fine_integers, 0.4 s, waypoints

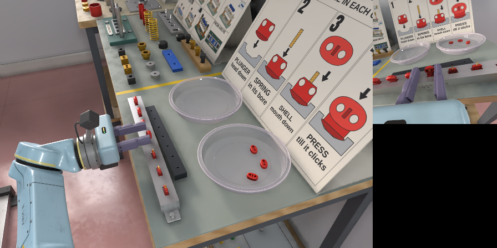R 542 67 43, 100 1 1, 1 -100 0, 31. Base. Camera 499 -358 445, 22 72 -66, 95 -31 -2
54153,6659,4261,-22082,-91,-22241,3086,0,0,0

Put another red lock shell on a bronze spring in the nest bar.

54192,6589,5281,-22093,-95,-22238,2786,1,-22,0
